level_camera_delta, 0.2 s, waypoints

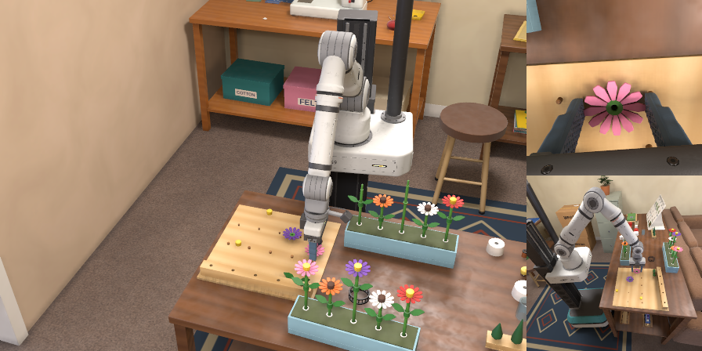R 118 1252 1380, 0 100 0, -29 0 -96, 58. Base. Camera 1279, -2 58 81, 100 3 0

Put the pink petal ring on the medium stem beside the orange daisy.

R500493501501500500497 B500500500
